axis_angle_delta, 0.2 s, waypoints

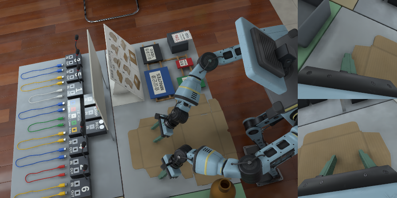R 748 -18 798, 68 -2 -73, -4 -100 0, 69. L 763 223 796, 61 12 -79, 19 -98 0, 0. Base. Camera 773 824 2407, -2 -56 -83, -98 18 -10

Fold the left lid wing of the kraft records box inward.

right position: 0.0 -0.1 -1.4; rotation: -0.15 0.99 0.00 1.2
left position: 0.2 -0.6 -0.2; rotation: -0.65 0.64 -0.41 0.4
base: 0.0 0.0 0.0
